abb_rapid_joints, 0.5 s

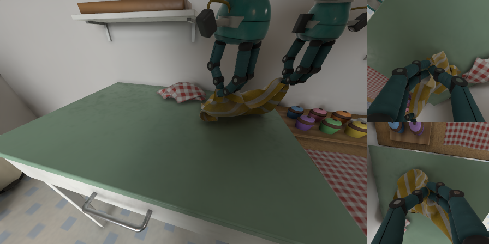R joints 78 64 -64 90 84 -86 -133, 530 -284 965, 13 -3 -99, -99 6 -13, 0, tips 0 -7 145, 12 5 147, -12 6 146. L joints 88 15 -61 79 71 -97 -69, 458 -89 964, 14 -2 -99, 83 55 10, 0, tips 0 9 145, 12 -3 146, -12 -3 146. Torso joints 487. Base. Head 0 36. Camera 196 0 1061, 81 0 -58, 0 -100 0
T_ROB_R: MoveAbsJ [77.9,64.1,-64.3,90.4,83.6,-86.2,-133.5], vmax, fine, tool0;
T_ROB_R: g_MoveTo 0.0;
T_ROB_R: Set_thumb [0.0,-6.9,145.1];
T_ROB_R: Set_index [11.5,5.2,146.6];
T_ROB_R: Set_middle [-11.5,5.9,145.7];
T_ROB_L: MoveAbsJ [88.0,14.8,-61.3,79.4,71.0,-97.0,-68.6], vmax, fine, tool0;
T_ROB_L: g_MoveTo 0.0;
T_ROB_L: Set_thumb [0.0,8.8,145.4];
T_ROB_L: Set_index [11.5,-3.2,145.6];
T_ROB_L: Set_middle [-11.5,-3.3,146.4];
Set_torso [487.4];
Set_base [0.0,0.0,0.0];
Set_head [0.0,35.6];

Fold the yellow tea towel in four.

T_ROB_R: MoveAbsJ [82.2,66.8,-62.5,98.2,84.5,-89.9,-127.1], vmax, fine, tool0;
T_ROB_R: Set_thumb [0.0,14.6,133.2];
T_ROB_R: Set_index [11.5,-12.0,138.0];
T_ROB_R: Set_middle [-11.5,-9.6,138.0];
T_ROB_L: MoveAbsJ [90.9,23.2,-59.2,85.4,74.1,-98.5,-88.3], vmax, fine, tool0;
T_ROB_L: Set_thumb [0.0,-12.7,133.7];
T_ROB_L: Set_index [11.5,11.3,137.7];
T_ROB_L: Set_middle [-11.5,14.4,137.0];
Set_base [-0.1,0.0,0.0];
